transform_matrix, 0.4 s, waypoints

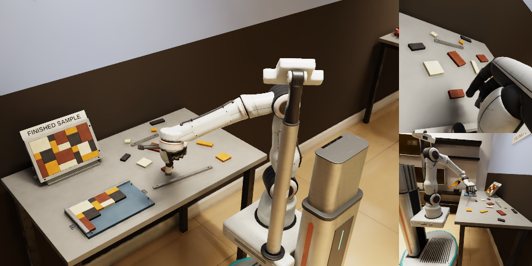R 439 259 921, 11 -7 -99, 76 -64 13, 38, tips 22 26 165, 21 107 167, 9 62 105, -14 57 93, -31 56 84. Base. Camera -754 1153 1982, 64 -57 -52, -66 -75 2
matrix: 0.645 0.756 0.111 0.439 0.764 -0.642 -0.066 0.259 0.021 0.128 -0.992 0.921; gripper: 0.038; thumb: 0.022 0.026 0.165; index: 0.021 0.107 0.167; middle: 0.009 0.062 0.105; ring: -0.014 0.057 0.093; little: -0.031 0.056 0.084
base: 0.000 0.000 0.000

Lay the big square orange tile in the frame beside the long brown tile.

matrix: 0.911 0.409 0.042 0.423 0.412 -0.908 -0.078 0.107 0.006 0.088 -0.996 0.911; gripper: 0.037; thumb: 0.022 0.027 0.165; middle: 0.009 0.062 0.104; ring: -0.014 0.057 0.094; little: -0.030 0.056 0.083
